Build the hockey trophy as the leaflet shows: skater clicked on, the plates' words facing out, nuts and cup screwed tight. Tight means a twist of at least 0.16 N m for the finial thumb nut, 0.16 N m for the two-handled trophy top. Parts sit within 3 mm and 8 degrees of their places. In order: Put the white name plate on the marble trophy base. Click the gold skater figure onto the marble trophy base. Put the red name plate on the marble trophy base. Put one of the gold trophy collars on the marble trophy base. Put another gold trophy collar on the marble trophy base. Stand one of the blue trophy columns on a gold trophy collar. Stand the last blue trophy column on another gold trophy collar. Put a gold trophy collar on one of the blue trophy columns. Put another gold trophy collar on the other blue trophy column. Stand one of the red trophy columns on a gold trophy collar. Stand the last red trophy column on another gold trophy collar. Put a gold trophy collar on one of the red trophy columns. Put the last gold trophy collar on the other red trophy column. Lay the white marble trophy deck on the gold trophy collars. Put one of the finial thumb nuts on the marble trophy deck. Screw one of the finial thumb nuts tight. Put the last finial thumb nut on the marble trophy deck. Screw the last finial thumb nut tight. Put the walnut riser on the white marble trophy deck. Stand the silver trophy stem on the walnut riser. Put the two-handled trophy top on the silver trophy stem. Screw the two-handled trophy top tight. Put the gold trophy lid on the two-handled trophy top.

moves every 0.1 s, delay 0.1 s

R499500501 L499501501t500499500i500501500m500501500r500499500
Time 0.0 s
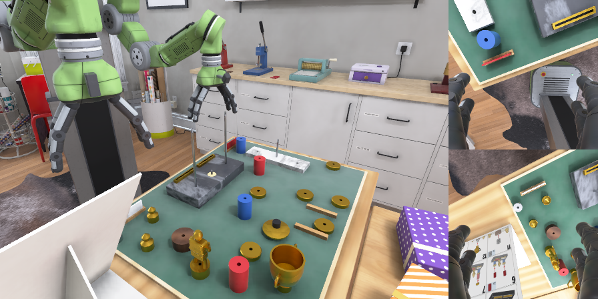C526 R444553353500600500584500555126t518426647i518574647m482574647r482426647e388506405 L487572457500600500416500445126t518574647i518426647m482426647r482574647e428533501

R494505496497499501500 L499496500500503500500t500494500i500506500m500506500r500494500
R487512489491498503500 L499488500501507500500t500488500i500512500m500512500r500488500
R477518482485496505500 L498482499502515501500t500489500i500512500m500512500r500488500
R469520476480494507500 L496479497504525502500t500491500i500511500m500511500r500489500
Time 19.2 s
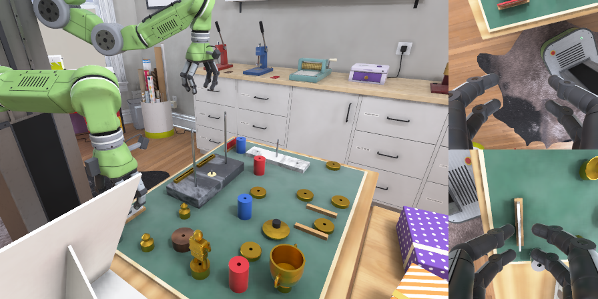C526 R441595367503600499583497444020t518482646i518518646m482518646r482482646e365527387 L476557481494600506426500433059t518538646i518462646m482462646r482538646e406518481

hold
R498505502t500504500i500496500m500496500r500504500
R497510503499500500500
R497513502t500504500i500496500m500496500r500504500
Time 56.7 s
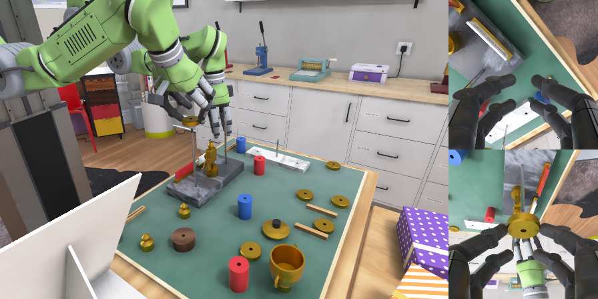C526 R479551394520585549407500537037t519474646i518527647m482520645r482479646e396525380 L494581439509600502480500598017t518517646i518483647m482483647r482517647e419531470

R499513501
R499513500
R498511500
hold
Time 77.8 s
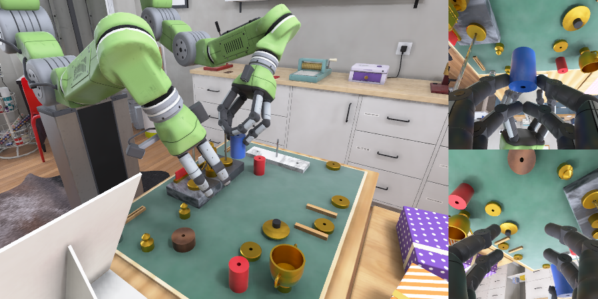C526 R489570356540590517461500592054t519465647i518535647m482534646r482465647e407533394 L502555380461579453576498435028t518522646i518477646m482493642r482507642e473524462

L474450521501503502500t500491497i500513496m500497501r500504501
L463468517501504502500t500492498i500512497m500496501r500504501
L455486513501504501500
L456498509501504501500m500499500r500501500
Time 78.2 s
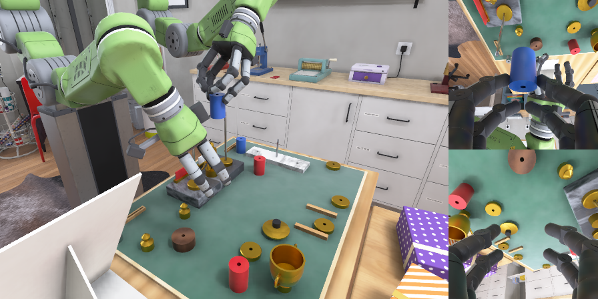C526 R489570356540590517461500592054t519465647i518535647m482534646r482465647e407533394 L489537388459579454573499432029t518522647i518477646m482489643r482511643e467518467

L464505506t500491497
L478511503500503501500
L491514501500503501500
L498509500i500513496
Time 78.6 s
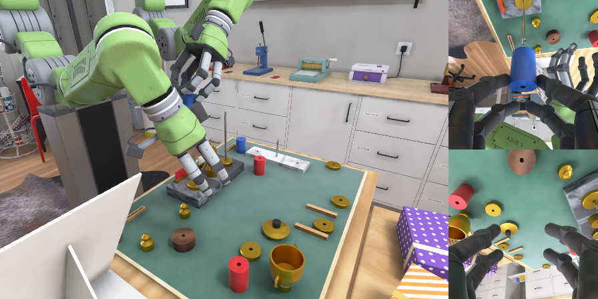C526 R489570356540590517461500592054t519465647i518535647m482534646r482465647e408533394 L476540389457579457571499429029t518522647i518477647m482489643r482511643e459521472

hold
L499501502
hold
hold
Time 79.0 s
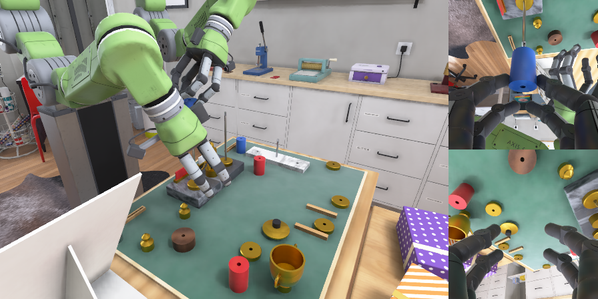C526 R489570356540590517461500592054t519465647i518535647m482534646r482465647e407533394 L476541389456579457570500428029t518522647i518477647m482489643r482511643e459522472

L499505501
L500510500501500501500
L500512500
L500513501
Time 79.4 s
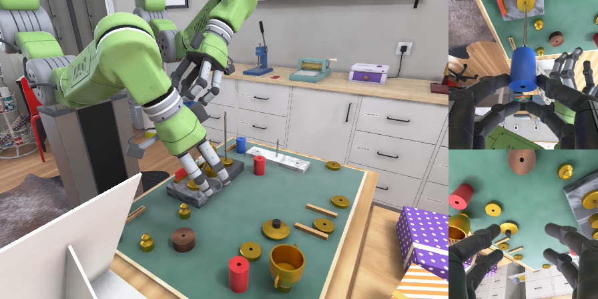C526 R489570356540590517461500592054t519465647i518535647m482534646r482465647e407533394 L476544389455579458570501428029t518522647i518477647m482489643r482511643e459523472

L500513501
L499512502
L499507501
L499503501500500499500
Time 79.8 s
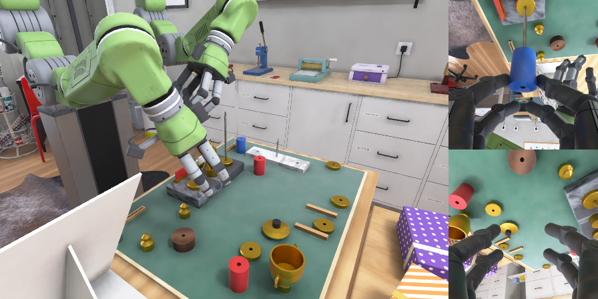C526 R489570356540590517461500592054t519465647i518535647m482534646r482465647e407533394 L476548389455579458570501428029t518522646i518477647m482489643r482511643e458525473

L499503501i500514496m500501500r500499500
hold
hold
L500501501
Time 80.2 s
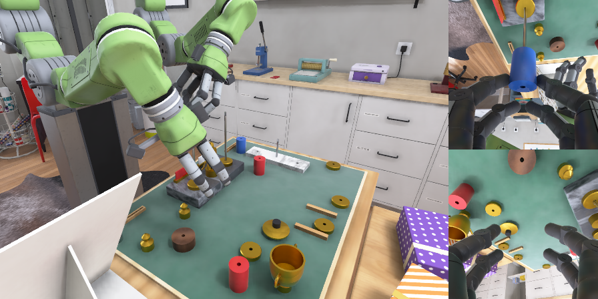C526 R489570356540590517461500592054t519465647i518535647m482534646r482465647e407533394 L476549389456579458570501428029t518522646i518477647m482489643r482511643e458526473

L499501501
L499501501
hold
hold
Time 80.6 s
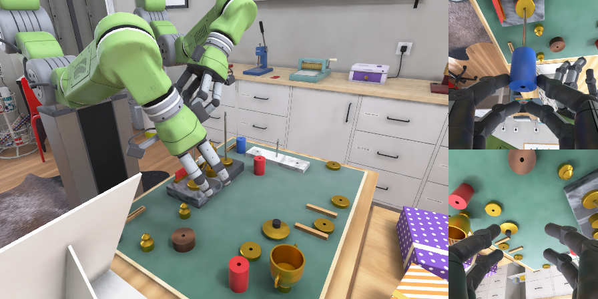C526 R489570356540590517461500592054t519465647i518535647m482534646r482465647e407533394 L476549389456579458570501428029t518522646i518477647m482490643r482510643e458526473

L500517500
L500535501
L499546502
L499550502
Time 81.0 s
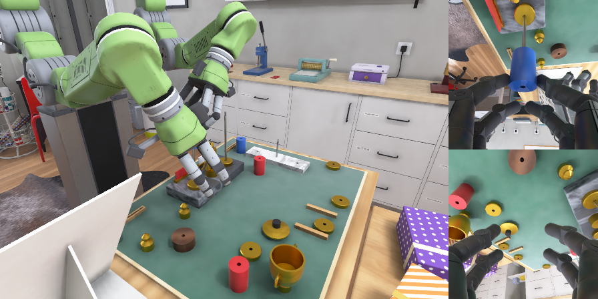C526 R489570356540590517461500592054t519465647i518535647m482534646r482465647e407533394 L476559389455579458570501428029t518522646i518477647m482490643r482510643e458529474

L499549501
L499544501
L499533502
L499521502
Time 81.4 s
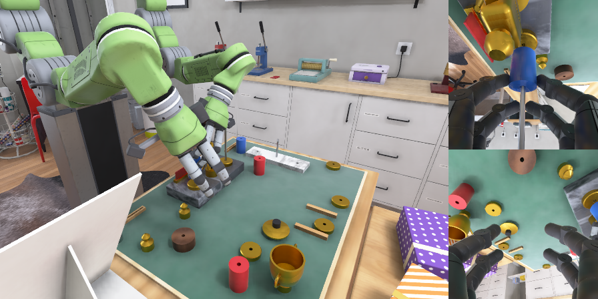C526 R489570356540590517461500592054t519465647i518535647m482534646r482465647e407533394 L476579389455579458569501428029t518522646i518477647m482490643r482510643e456536476

L499510501
hold
hold
Lt500494498i500510497m500499500
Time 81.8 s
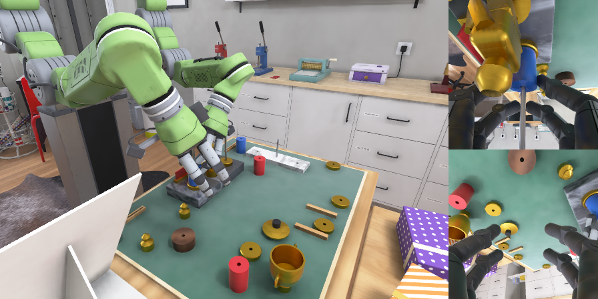C526 R489570356540590517461500592054t519465647i518535647m482534646r482465647e407533394 L476583389456579458570501428029t518522646i518477647m482490643r482510643e456537476

Lt500498499i500503499m500499500
Lt500501500i500499500r500501500
Lt500501500i500499500m500499500r500502500
Lt500502500i500498500m500498500r500503500
Lt500502500i500498500m500497500r500503500
Lt500505500i500494500m500491501r500508501
Lt500507500i500493500m500485503r500515503
Lt500505500i500495500m500485503r500515503
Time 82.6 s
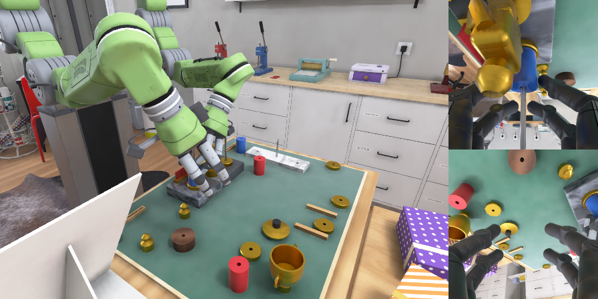C526 R489570356540590517461500592054t519465647i518535647m482534646r482465647e407533394 L476583389456579458570501428036t518526647i518473647m482485643r482514643e456537476

Lm500489502r500512502
Lm500494501
hold
Lr500502501
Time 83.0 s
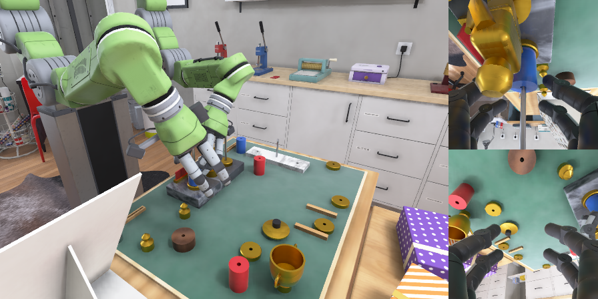C526 R489570356540590517461500592054t519465647i518535647m482534646r482465647e407533394 L476583389456579458570501428046t518531647i518469647m482471646r482529646e456537476

Lm500499500
Lm500499500
hold
L500499501
L500491501
L500482500
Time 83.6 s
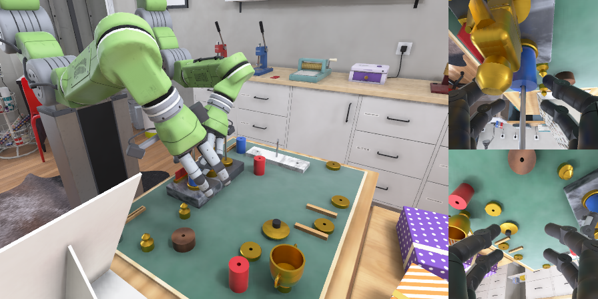C526 R489570356540590517461500592054t519465647i518535647m482534646r482465647e407533394 L476582389456579458570501428046t518531647i518469647m482469646r482532647e456537476

L500473499500499500500
L500465500
L503459503500498501500
L508459508499497501500
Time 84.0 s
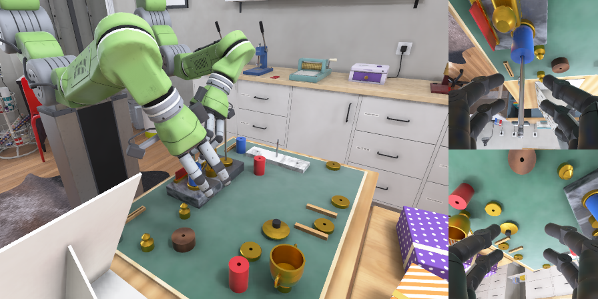C526 R489570356540590517461500592054t519465647i518535647m482534646r482465647e407533394 L476568389457579457571501430046t518531647i518469647m482469646r482532647e456534476

L517471522498496502500
L526487536497495503500
L532502546496494504500
L534511549496494504500
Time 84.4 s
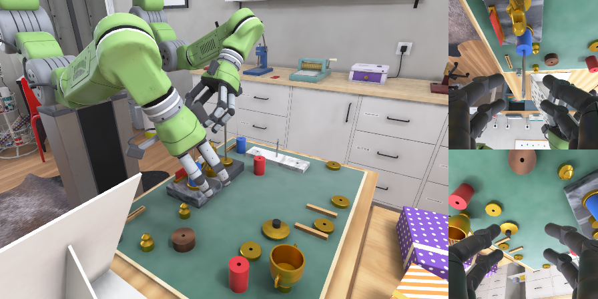C526 R489570356540590517461500592054t519465647i518535647m482534646r482465647e407533394 L485558400458576450576500435046t518531647i518469647m482469646r482532647e456531480

L533518551497495504500
L531521550498495503500
L528524550499494501500
L525527551501494499500
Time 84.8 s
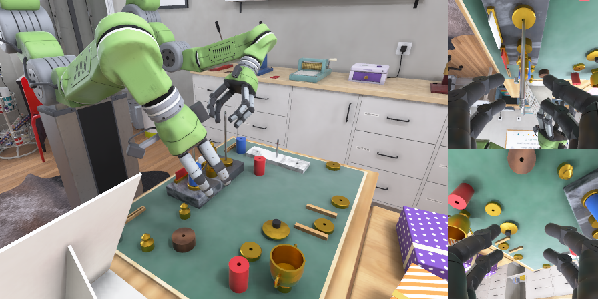C526 R489570356540590517461500592054t519465647i518535647m482534646r482465647e407533394 L499565422459571443581500442046t518531647i518469647m482469646r482532647e455532488

L521530551503494498500
L517532550505494496500
L512531545506494496500
L509528536506495497500
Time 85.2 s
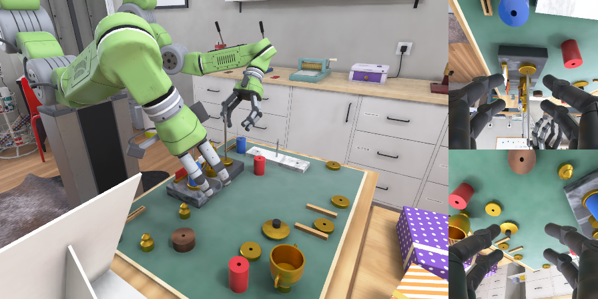C526 R489570356540590517461500592054t519465647i518535647m482534646r482465647e407533394 L507577443467575443586500450046t518531647i518469647m482469646r482532647e452535493

L505522524505497497500
L502516513
L501509505
hold
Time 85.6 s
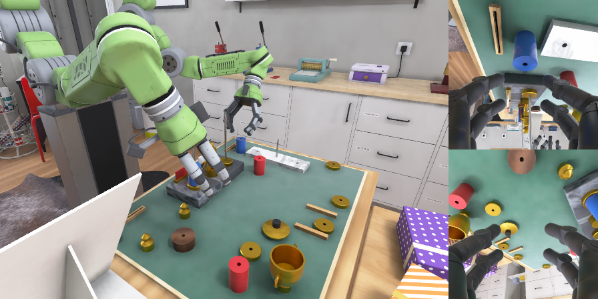C526 R489570356540590517461500592054t519465647i518535647m482534646r482465647e408533394 L509585452471578445588500453046t518531647i518469647m482469646r482532647e450538494

hold
hold
L499505500
L499510499
L499513499
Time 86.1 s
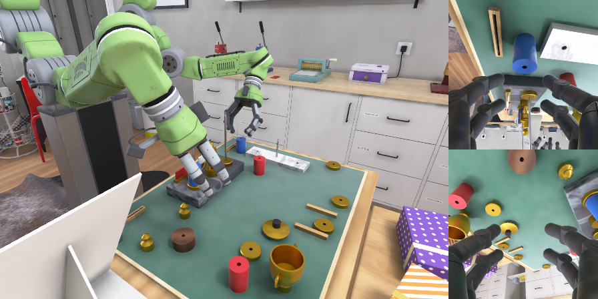C526 R489570356540590517461500592054t519465647i518535647m482534646r482465647e408533394 L509586452471579446588500453046t518531647i518469647m482469646r482532647e451538494

L499513500501499500500
L499512500
L499511500
L499507500
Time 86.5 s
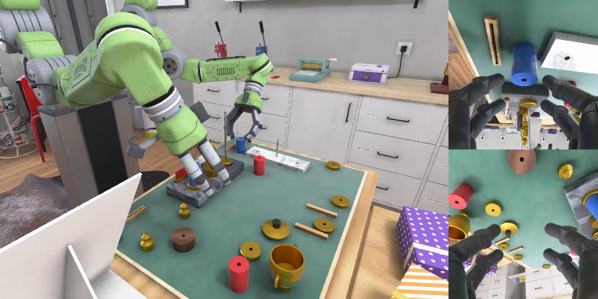C526 R489570356540590517461500592054t519465647i518535647m482534646r482465647e408533394 L509591452471579446588501453046t518531647i518469647m482469646r482532647e451540494

L499503501
hold
hold
L500501500499500500500t500497500i500503500m500502500r500497500
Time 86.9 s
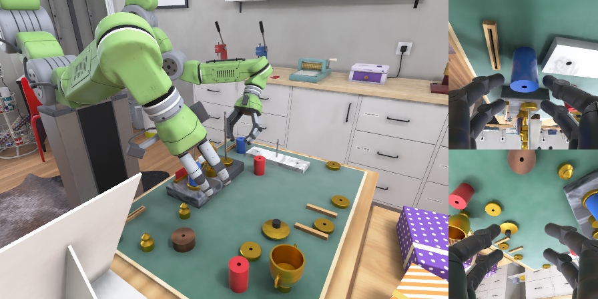C526 R489570356540590517461500592054t519465647i518535647m482534646r482465647e408533394 L509593452471579446589500454046t518531647i518469647m482469646r482532647e451541494

Lt500492500i500509500m500508500r500491500
Lt500497500i500502500m500502500r500498500
L499500500t500493498i500511497m500511498r500489497
Lt500498500i500503500m500502500r500497500
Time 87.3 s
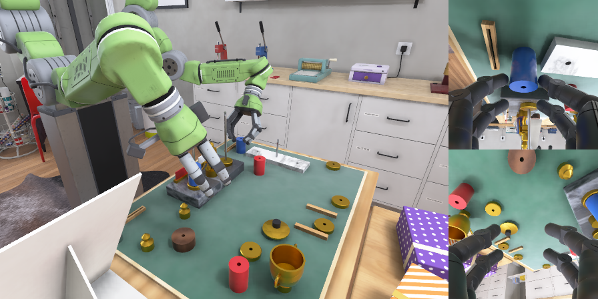C526 R489570356540590517461500592054t519465647i518535647m482534646r482465647e408533394 L509593452471579445589500453036t518526647i518474647m482473646r482526647e451541494

L499499500t500496500i500505500m500504500r500495500
L499490500t500502501i500498501m500503501r500497501
L500479500t500494498i500510497m500509498r500491497
L501467497500501500500t500485495i500523491m500521492r500480492
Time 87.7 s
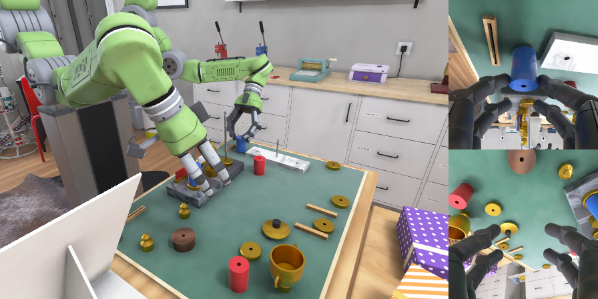C526 R489570356540590517461500592054t519465647i518535647m482534646r482465647e408533394 L509590452471579445589500454032t518524647i518476647m482479646r482520646e451540494

L503460492500502500500t500476491i500532486m500529486r500471486
L510462478500503500500t500479492i500528488m500521490r500479490
L516466464499504500500t500480493i500526490m500510496r500490496
L512467458499505501500t500484494i500523492m500506498r500494498
